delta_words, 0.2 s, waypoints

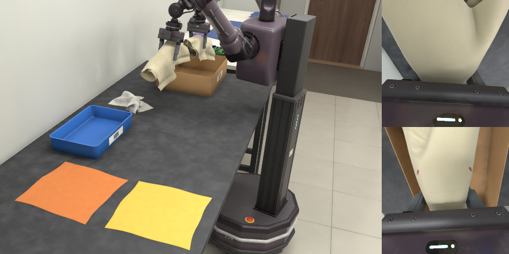R 71 624 2185, 0 100 0, -94 0 35, 64. L -73 601 1896, -14 97 -22, 91 3 -42, 67. Base. Camera 845, 3 45 89, 100 -6 0

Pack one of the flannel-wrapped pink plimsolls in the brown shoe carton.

R up 1 near 1 cw 1 close 9 L up 1 near 1 tipaway 1 cw 1 close 10 B503494498
